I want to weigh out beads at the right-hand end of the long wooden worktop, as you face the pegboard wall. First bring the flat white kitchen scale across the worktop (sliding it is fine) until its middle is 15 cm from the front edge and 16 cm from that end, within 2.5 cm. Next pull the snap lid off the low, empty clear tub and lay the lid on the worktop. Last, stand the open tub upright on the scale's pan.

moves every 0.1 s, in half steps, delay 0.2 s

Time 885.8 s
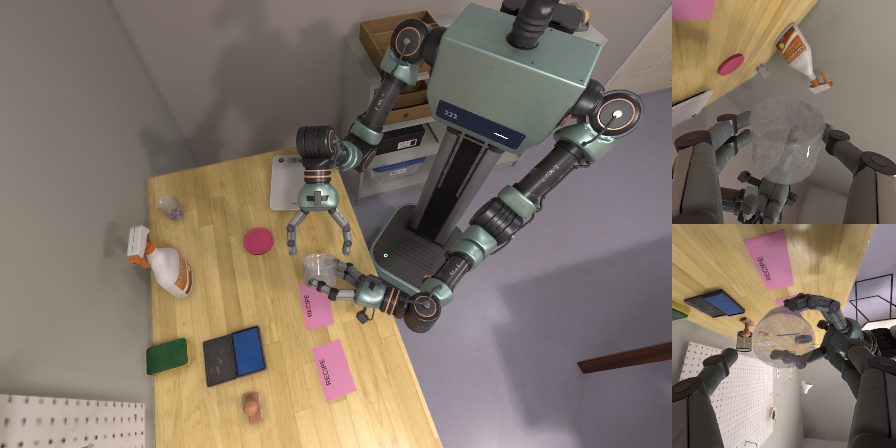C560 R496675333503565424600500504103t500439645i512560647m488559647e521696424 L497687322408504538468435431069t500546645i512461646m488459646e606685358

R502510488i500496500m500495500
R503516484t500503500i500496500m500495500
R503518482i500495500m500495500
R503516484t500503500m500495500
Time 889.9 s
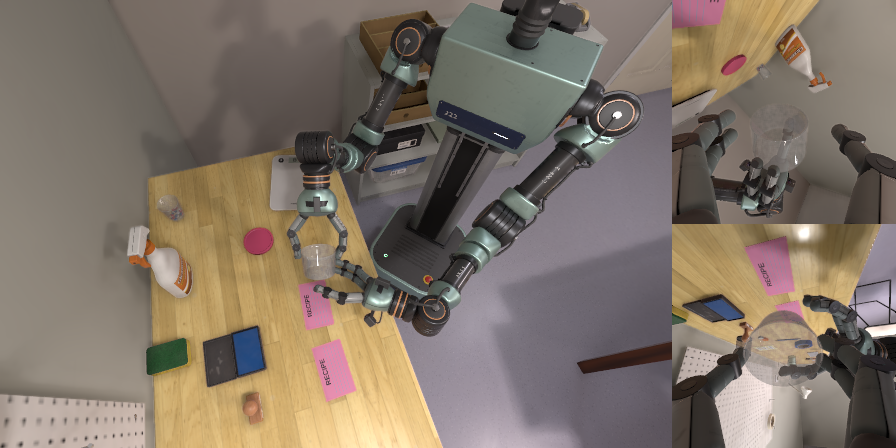C560 R495678334503568427600501506074t500452645i512543647m488543647e521696424 L503686320408504538468435431106t500562645i512439646m488439646e609688358

R474528601524492504500 L545496486
R474532603524492502500 L532496491
R474534605526492502500 L521496494
R472534603526492504500 L511498496
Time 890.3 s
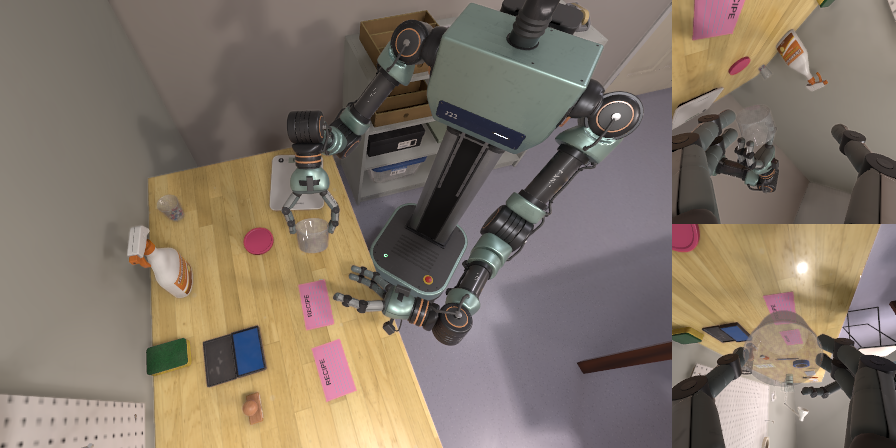C560 R490682353504578438599503511074t500452645i512543647m488543647e508695440 L513686315408504538468435431106t500562645i512439646m488439646e616692356

R472534603524492504500 L506498499
R474534603524492504500
R474532601524492504500
R475532597524492504500
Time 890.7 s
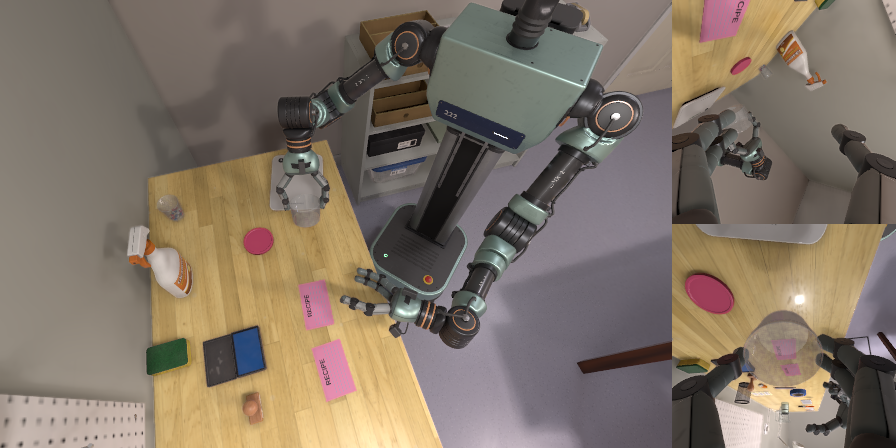C560 R484690376505588454599503517074t500452645i512543647m488543647e495687465 L516686314408504538468435431106t500562645i512439646m488439646e617692356

R478530590524492504500
R479532584524492504500
R480536578526492504500
R485538564524494504500
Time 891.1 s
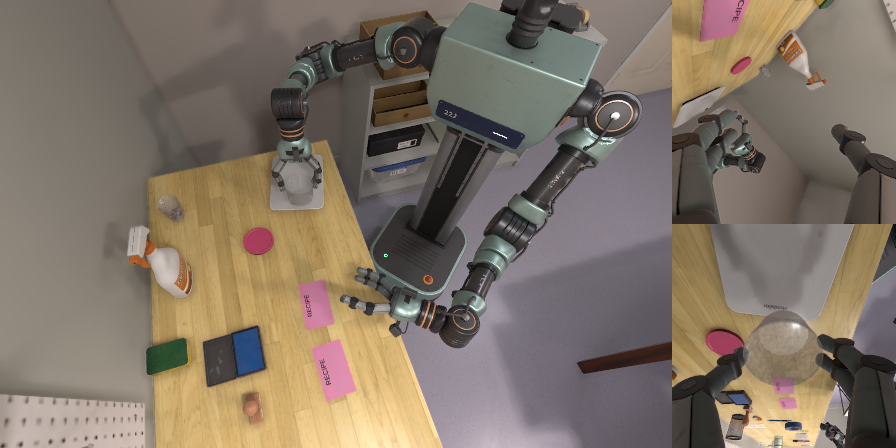C560 R479697394505595468597502522074t500452645i512543647m488543647e487666489 L516686314408504539468435431106t500562645i512439646m488439646e617692356

R491538549520494503500
R494532532514496502500
R499524520508498501500
R500514510
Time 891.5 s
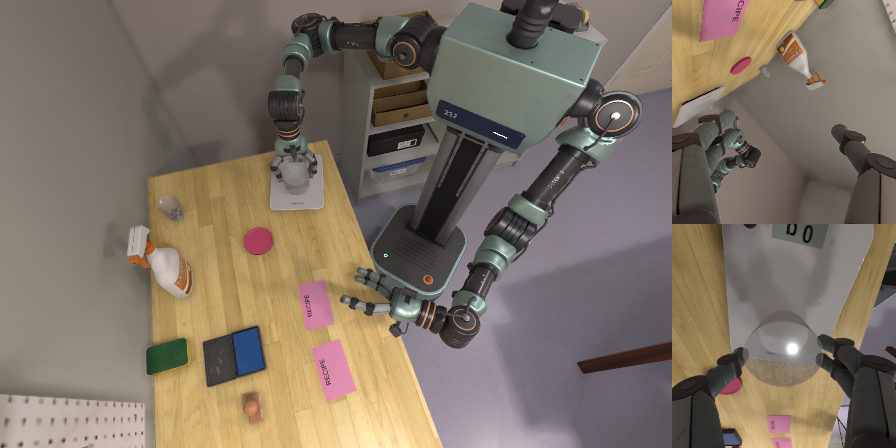C560 R474707410503599486596501528074t500452645i512543647m488543647e486652497 L516686314408504538468435431106t500562645i512439646m488439646e617692355

R503508507
R504502503
hold
hold
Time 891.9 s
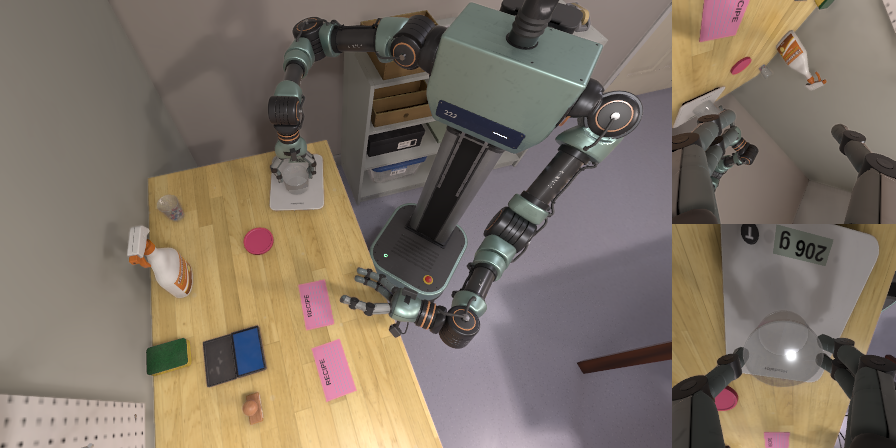C560 R474711413503599490596500529073t500453645i512543646m488543647e487654497 L516686314408504538468435431106t500562645i512439646m488439646e617692355

hold
hold
hold
hold
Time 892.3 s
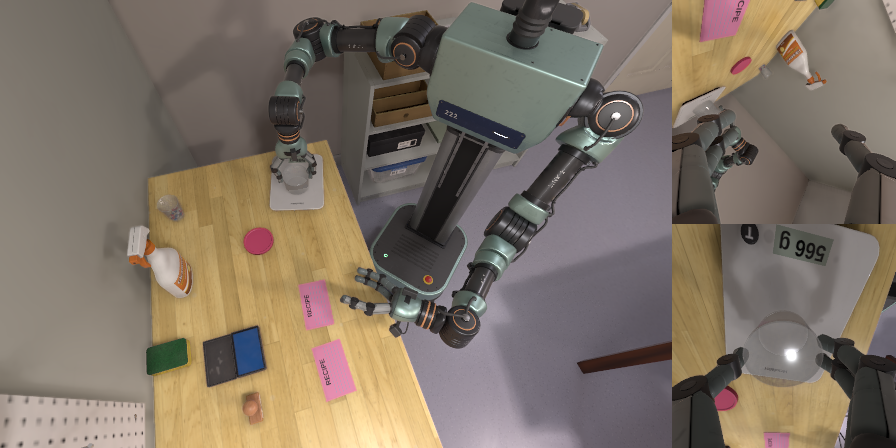C560 R474711413503599490596500529073t500452645i512543646m488543646e487655497 L516686314408504538468435431106t500562645i512439646m488439646e617692355

L502498500
hold
hold
Rt500507500i500494500m500494500 L502498500
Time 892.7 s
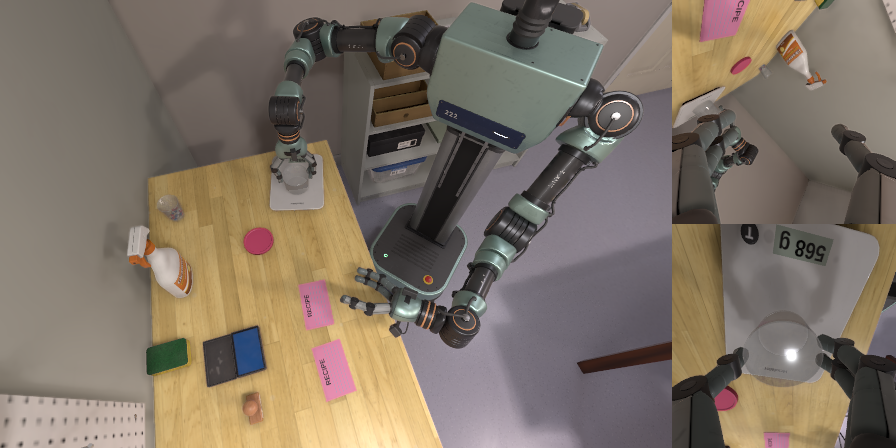C560 R474711413503599490596500529073t500452645i512543646m488543646e487655497 L516686314408504538468435431106t500562645i512439646m488439646e617692355

Rt500501500i500499500m500499500
Rt500499500i500501500m500501500
Rt500498500i500503500m500503500
Rt500497500i500504500m500504500
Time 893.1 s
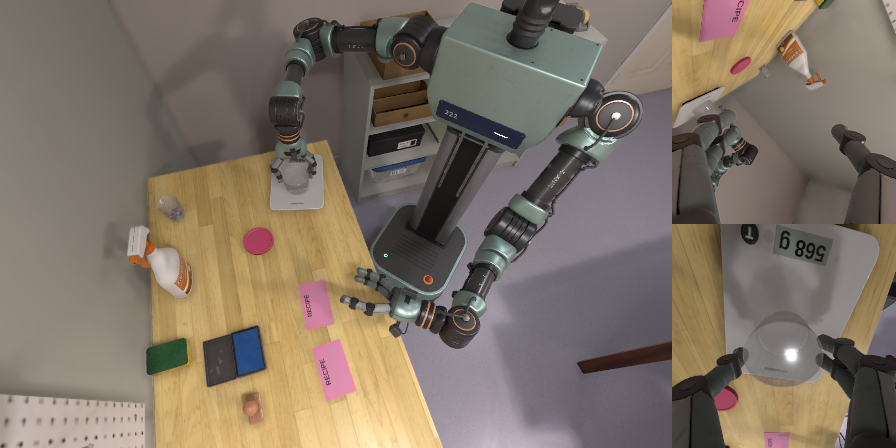C560 R474711413503599490596500529074t500452645i512543646m488543647e487655497 L516686314408504538468435431106t500562645i512439646m488439646e617692355

Rt500494500i500508500m500508500
Rt500487500i500515500m500515500
Rt500484500i500518500m500518500
Rt500489500
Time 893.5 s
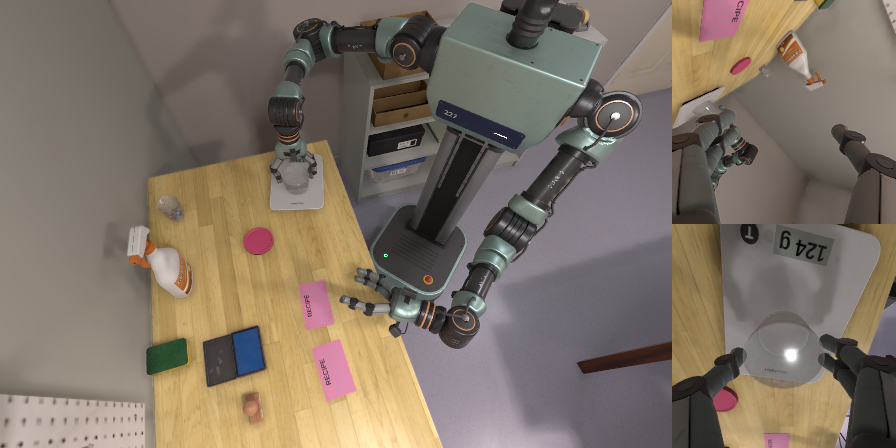C560 R474711413503599490596500529082t500448645i512548646m488548647e487655497 L516686314408504538468435431106t500562645i512439646m488439646e617692355

Rt500494500
hold
hold
hold
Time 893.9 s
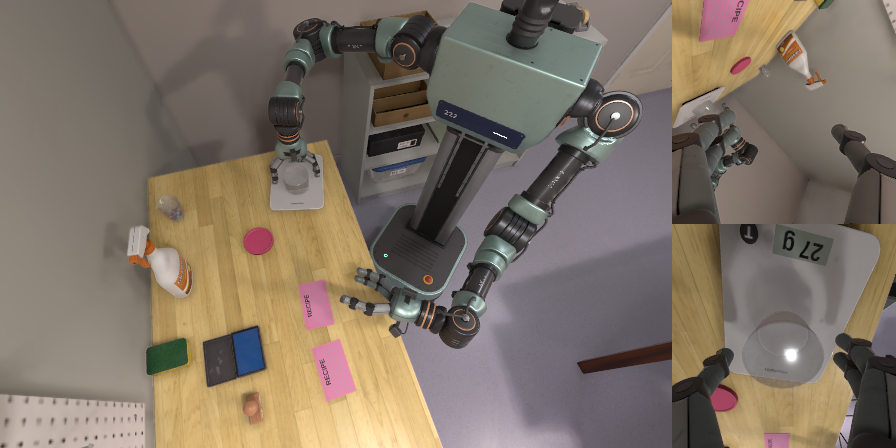C560 R474711413503599490596500529114t500434645i512565647m488565647e487655497 L516686314408504538468435431106t500562645i512439646m488439646e617692355

hold
R504494503
R504488503
R502478500498500500500
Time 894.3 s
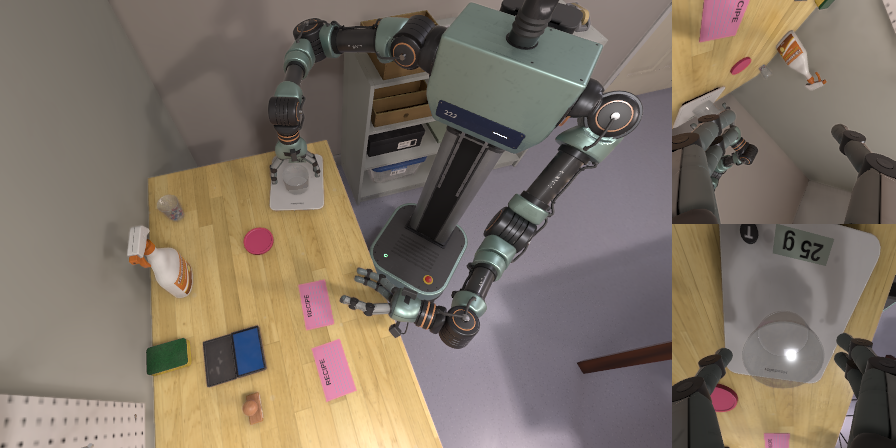C560 R474711413503599490596500529115t500433645i512565647m488565647e487655497 L516686314408504538468435431106t500562645i512439646m488439646e617692355

R498462498494500499500
R495448495492500499500e478368498
R490432488492500497500e489396494 Le499496496
R485424481490500496500e496410489
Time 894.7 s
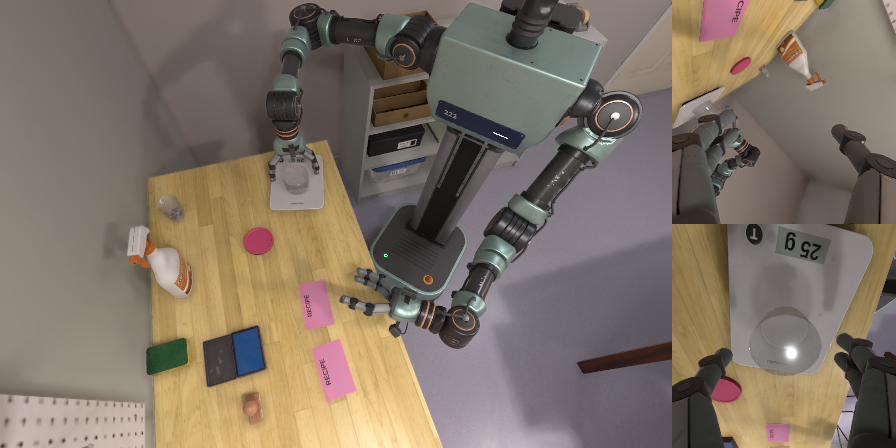C560 R473707412504599488596500529115t500433645i512565647m488565647e485645498 L516686314408504538468435431106t500562645i512439646m488439646e617692355

R483430481492500499500
R485440483494500499500
R490454486494500499500
R495470491
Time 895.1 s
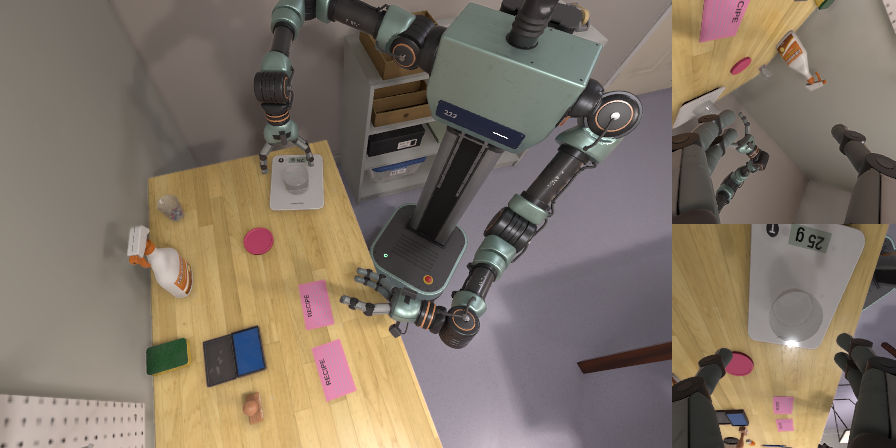C560 R469691408505598482596500529115t500433645i512565647m488565647e483621495 L516686314408504538468435431106t500562645i512439646m488439646e617692355

hold
hold
R504498503
hold
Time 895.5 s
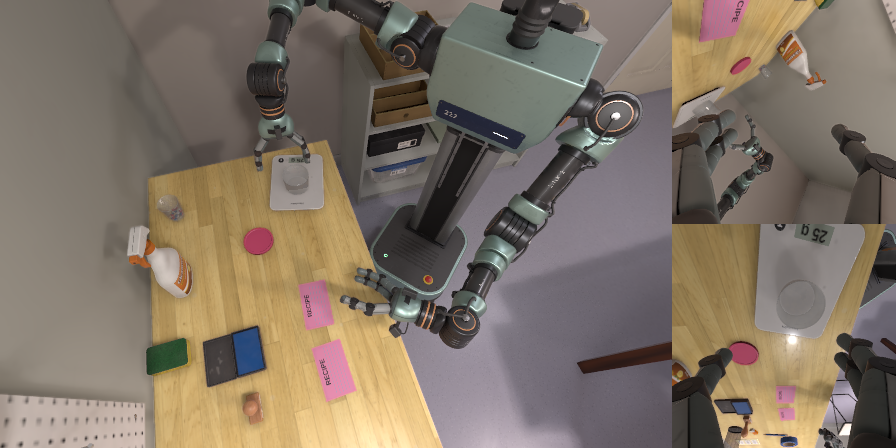C560 R468686406506598480596500529115t500433645i512565647m488565647e484611492 L516686314408504538468435431106t500562645i512439646m488439646e617692355

hold
hold
hold
hold
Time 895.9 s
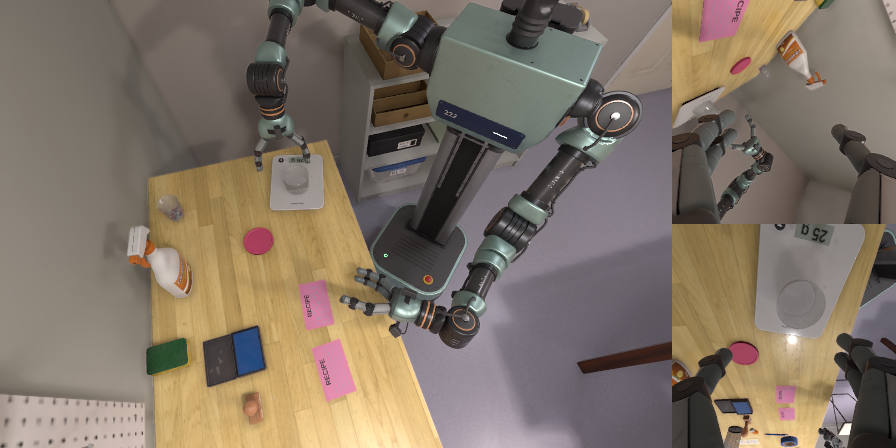C560 R468686406506598480596500529115t500433645i512565647m488565647e484611492 L516686314408504538468435431106t500562645i512439646m488439646e617692355

hold
hold
hold
hold
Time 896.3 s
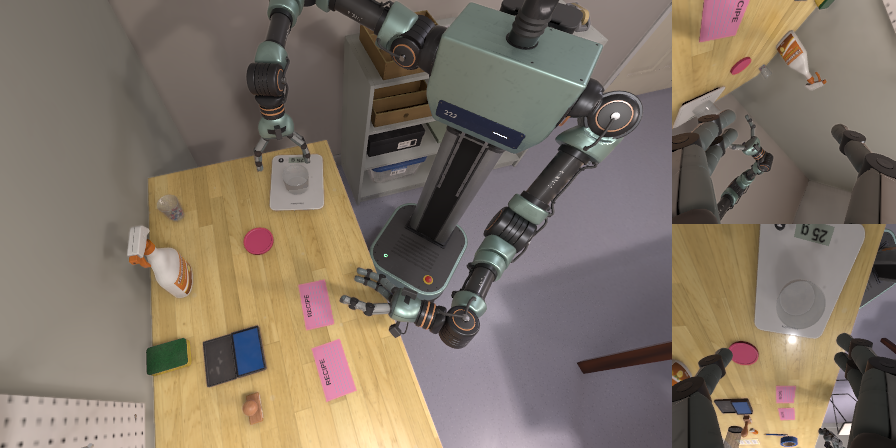C560 R468686406506598480596500529115t500433645i512565647m488565647e484611493 L516686314408504538468435431106t500562645i512439646m488439646e617692355

done
